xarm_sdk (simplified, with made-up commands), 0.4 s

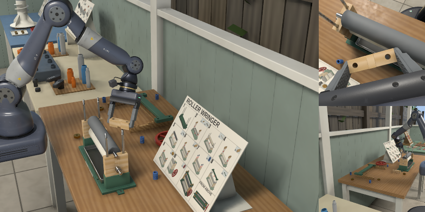R 432 -215 191, -37 -33 -87, -67 75 0, 85. Base. Camera -2 -1599 898, 36 84 -41, 92 -40 -1
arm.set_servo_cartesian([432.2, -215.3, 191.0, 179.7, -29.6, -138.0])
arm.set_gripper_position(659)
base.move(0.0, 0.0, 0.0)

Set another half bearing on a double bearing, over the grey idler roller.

arm.set_servo_cartesian([388.1, -291.1, 250.6, 179.3, -29.9, -103.7])
arm.set_gripper_position(585)
base.move(0.1, -0.1, 0.0)
